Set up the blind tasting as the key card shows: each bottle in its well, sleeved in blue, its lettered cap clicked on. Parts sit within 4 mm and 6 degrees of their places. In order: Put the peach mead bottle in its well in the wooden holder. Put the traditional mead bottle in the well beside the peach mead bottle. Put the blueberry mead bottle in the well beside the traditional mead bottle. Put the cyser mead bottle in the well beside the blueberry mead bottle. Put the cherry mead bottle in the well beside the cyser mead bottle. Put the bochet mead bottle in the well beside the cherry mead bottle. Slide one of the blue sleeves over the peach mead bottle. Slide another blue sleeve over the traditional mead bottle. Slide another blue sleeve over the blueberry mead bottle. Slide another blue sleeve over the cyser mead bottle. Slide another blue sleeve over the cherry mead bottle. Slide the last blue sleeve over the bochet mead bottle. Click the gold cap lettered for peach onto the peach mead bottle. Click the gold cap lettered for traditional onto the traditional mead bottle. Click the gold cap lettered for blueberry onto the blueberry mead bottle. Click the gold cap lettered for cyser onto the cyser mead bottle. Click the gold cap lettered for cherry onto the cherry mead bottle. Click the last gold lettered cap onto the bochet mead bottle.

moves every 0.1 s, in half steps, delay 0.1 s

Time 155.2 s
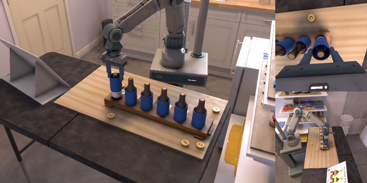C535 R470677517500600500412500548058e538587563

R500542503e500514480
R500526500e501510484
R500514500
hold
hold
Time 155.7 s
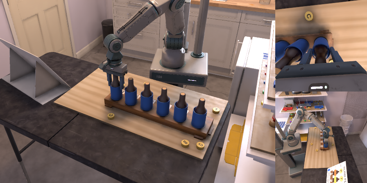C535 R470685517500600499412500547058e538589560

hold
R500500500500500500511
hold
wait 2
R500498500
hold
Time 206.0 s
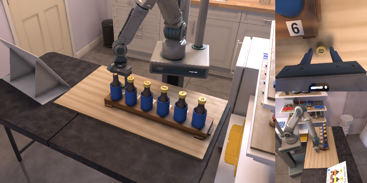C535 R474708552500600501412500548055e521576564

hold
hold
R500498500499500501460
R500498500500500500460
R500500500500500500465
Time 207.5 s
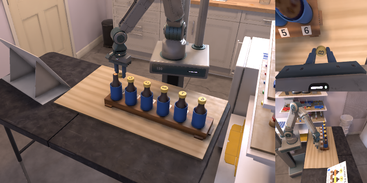C535 R473684546500600500412499548032e534567573

R493406431e527492507
R489412421e517500494
R489420415e507508482
R490430414499500499500e501512473
R492440418
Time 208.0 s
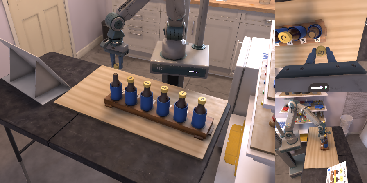C535 R471662527500600501412499548032e538567572

R493454436
R496468456
R499484479
R499494493
hold
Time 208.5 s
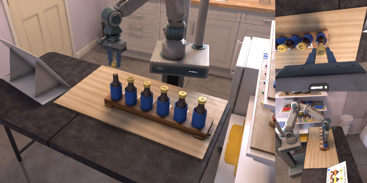C535 R470654517500600500412500548032e537569568

hold
R500516500
R500532500501500501500
R500544500
R500544500
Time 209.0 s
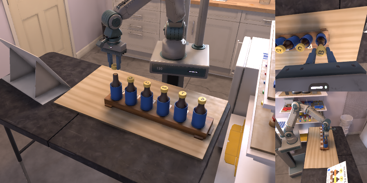C535 R470660517500600501412499548032e537570566

R499538501
R500530500
R500526500
R501526501
R499522501
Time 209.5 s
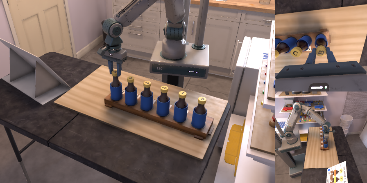C535 R470668517499600501412499548032e535572563

R500520500
R500518500
R500522500
hold
hold
R500510500
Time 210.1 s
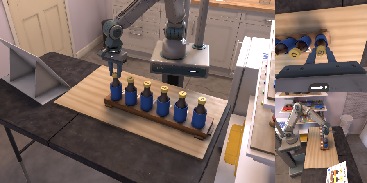C535 R470669517499600500412499548032e535572563

R500500500
R499496501
hold
hold
hold
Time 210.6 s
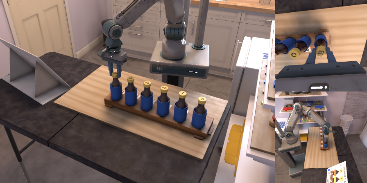C535 R470669518500600501412499548032e535572563

R500500500500500500523
R500502500
hold
R500498500
R501480501
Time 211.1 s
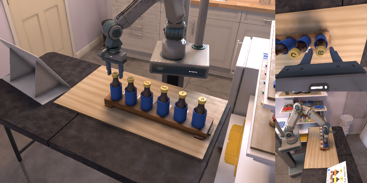C535 R470669517500600501412499548055e535572563

R504458507
R513438524
R521428541500500500540
R534432562500500500540e532458575
R542444574500500500540
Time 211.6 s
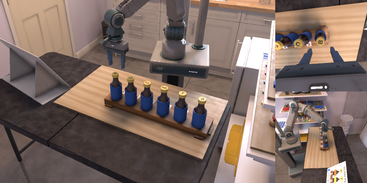C535 R474654525499600500412499548090e540565575

R545456576500500497519
R539462571
R528472557
R520482537
R510492518
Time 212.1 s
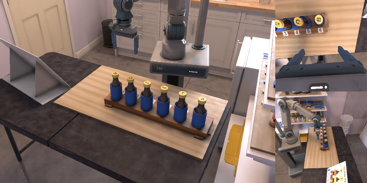C535 R483646541500600500412500548109e544558596

hold
hold
hold
hold
hold
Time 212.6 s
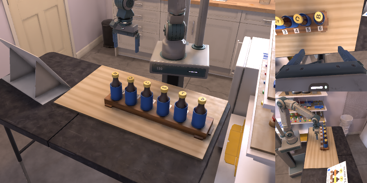C535 R483645542500600500412500548109e544557597

hold
hold
hold
hold
hold
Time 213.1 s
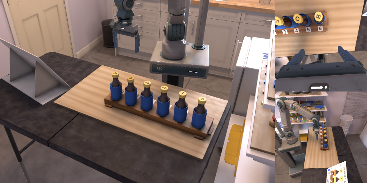C535 R483645542500600500412500548109e544557597

done
